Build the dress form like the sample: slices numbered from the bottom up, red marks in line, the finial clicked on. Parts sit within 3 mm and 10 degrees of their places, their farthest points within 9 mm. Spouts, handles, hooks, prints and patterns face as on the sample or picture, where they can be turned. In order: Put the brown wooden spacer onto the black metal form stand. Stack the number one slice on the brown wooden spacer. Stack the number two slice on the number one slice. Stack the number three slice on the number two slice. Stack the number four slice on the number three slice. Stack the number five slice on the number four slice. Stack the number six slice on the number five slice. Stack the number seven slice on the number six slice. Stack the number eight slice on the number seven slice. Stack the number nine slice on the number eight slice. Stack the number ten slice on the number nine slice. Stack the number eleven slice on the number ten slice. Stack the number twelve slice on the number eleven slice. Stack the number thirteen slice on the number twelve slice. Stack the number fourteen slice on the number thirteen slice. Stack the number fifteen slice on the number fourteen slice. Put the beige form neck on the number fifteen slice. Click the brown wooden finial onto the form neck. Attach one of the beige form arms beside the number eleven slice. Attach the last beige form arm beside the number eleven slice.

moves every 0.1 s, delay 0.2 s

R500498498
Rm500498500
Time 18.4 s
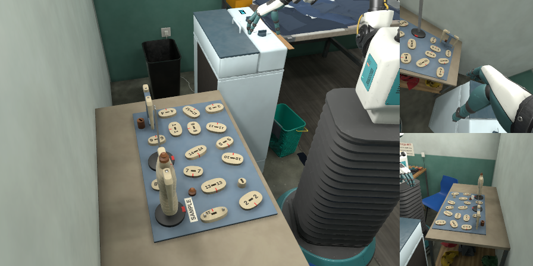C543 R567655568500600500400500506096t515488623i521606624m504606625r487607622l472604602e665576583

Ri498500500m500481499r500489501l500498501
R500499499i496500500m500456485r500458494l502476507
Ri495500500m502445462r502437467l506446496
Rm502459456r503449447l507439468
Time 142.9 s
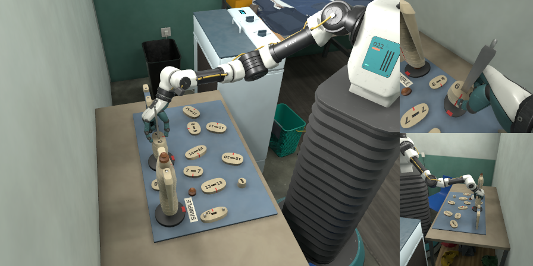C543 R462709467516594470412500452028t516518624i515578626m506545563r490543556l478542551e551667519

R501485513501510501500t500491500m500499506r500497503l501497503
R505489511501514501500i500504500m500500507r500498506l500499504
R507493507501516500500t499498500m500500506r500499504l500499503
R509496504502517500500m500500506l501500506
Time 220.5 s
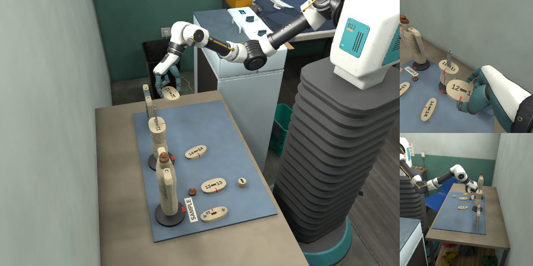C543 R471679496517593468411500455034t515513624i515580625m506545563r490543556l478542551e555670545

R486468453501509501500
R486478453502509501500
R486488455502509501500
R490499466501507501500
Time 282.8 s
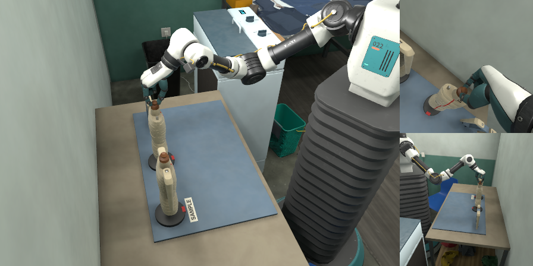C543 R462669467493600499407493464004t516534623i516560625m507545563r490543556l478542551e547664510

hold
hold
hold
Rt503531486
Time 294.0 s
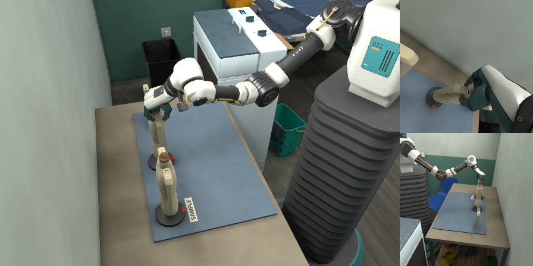C543 R465678456499597524400500496017t513525624i515569625m507545563r490542557l478541552e554665479

Rm500500505r500499505l500500503
Rm500499504r500500502l500500502
Rm500499503r500500502
hold
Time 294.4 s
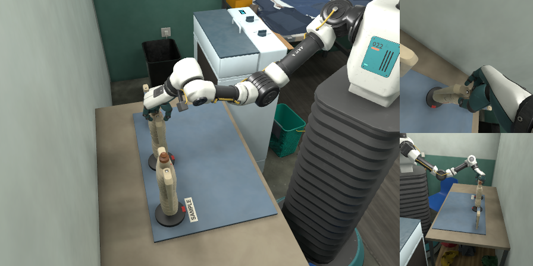C543 R465678456499597524400500496022t515522624i515572625m506544571r490540564l478540557e554665479

Rl501500501
R502494499
R502487498
R501476502l500499501
R499467510499499500500
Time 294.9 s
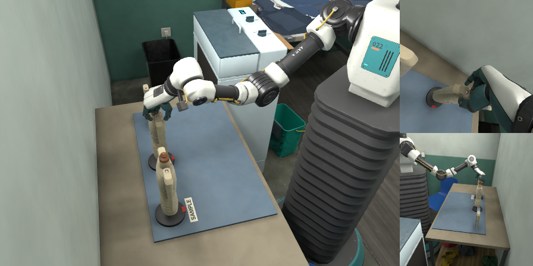C543 R465677456499597524400500496021t515522624i515572625m506543574r490540566l479540559e554665479

R496464524497497500500
R492468538496496500500
R489479548496495500500
R486493552496495499500
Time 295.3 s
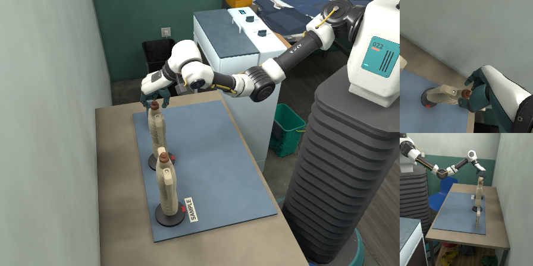C543 R463665461498598521400500493021t515522624i515572625m506543574r490540566l479539560e550661481

R485506551496496499500
R484515549496497500500
R484520548496497500500
R484521547497497500500
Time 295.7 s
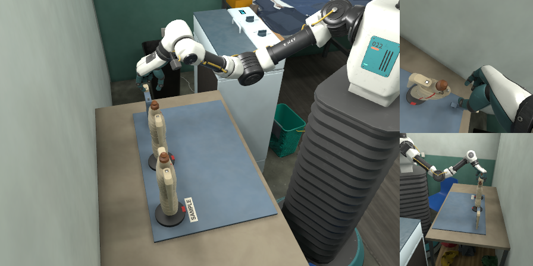C543 R457665481498599516401500487021t515522624i515572625m506543574r490540566l479539560e544659502

R484521549497497500500
R485521548496497500500
R486521550495497500500
R487519551495496499500
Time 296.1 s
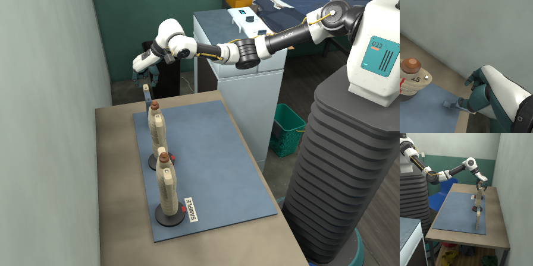C543 R450674500498599512401500483021t515522624i515572625m506543574r490540566l479539560e544656523

R489518552496497499500
R492519552496497500500
R495520547496497500500
R496520541496498500500
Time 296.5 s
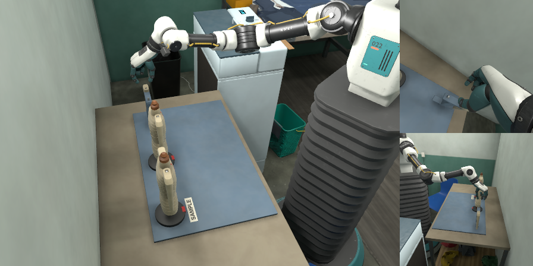C543 R444682520499600505402501478021t515522624i515572625m506543574r490540566l479539560e546649539

R498519530497499500500
R500516517499499500500
R502510506
R502504500
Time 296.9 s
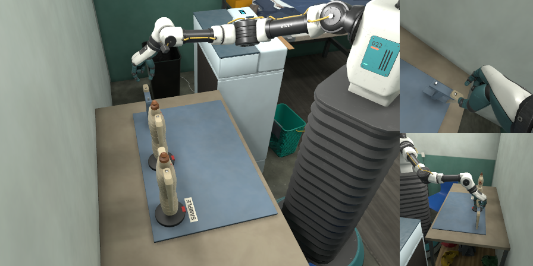C543 R442691535500600500403500476021t515522624i515572625m506543574r490540566l479539560e547645544

hold
hold
hold
hold
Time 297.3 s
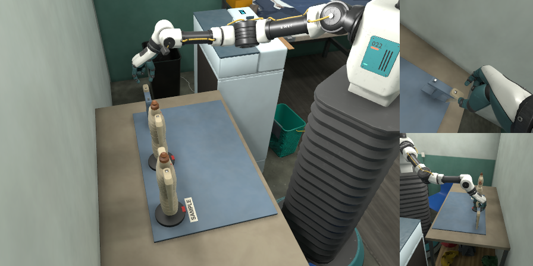C543 R442693536500600500403500475021t515522624i515572625m506543574r490540566l479539560e546646542

R503504500499501500500
R503511500499502500500
R504515500
R503514500t500505500i500496500
R503512500
R503509499i500496500
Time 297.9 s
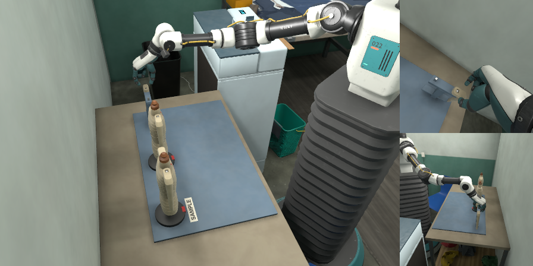C543 R442697536500600499403500477021t515522624i515572625m506543574r490540566l479539560e546647541

R503504499t499500500
Rt500504499i500496499m500500499l500500499
Rt500501500i500498500m500501500l501500500
Rt500504499i500496499l500500499
